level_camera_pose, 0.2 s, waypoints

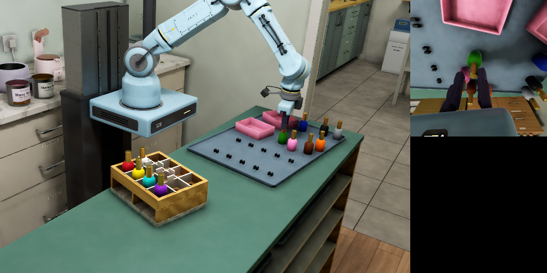R 318 564 1418, 0 100 1, 38 0 93, 26. Base. Camera 1524, 3 41 91, 100 -7 0
R579641604500600501538500593026 B500500500

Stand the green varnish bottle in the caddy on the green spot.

R579643604500600500538500593026
